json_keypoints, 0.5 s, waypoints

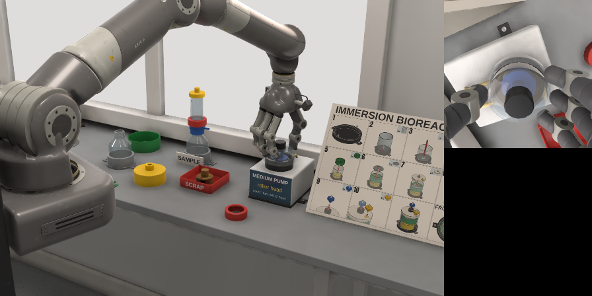R 780 97 151, 0 0 -100, -99 11 0, 73, tips 0 -48 178, 30 38 178, 0 49 179, -30 36 178. Camera -327 -911 725, 62 70 -36, 75 -66 1
{"arm": {"points": [779.4, 96.9, 270.9, 825.7, 91.9, 151.0, 733.4, 102.3, 150.9], "thumb": [0.0, -47.7, 177.5], "index": [30.3, 37.9, 177.8], "middle": [0.0, 48.5, 178.6], "ring": [-30.3, 35.9, 178.1]}}

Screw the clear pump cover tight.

{"arm": {"points": [779.1, 96.8, 356.3, 845.8, 89.5, 236.4, 712.7, 104.4, 236.3], "thumb": [0.0, -67.6, 175.6], "index": [30.3, 65.9, 178.0], "middle": [0.0, 67.9, 178.8], "ring": [-30.3, 65.2, 178.3]}}
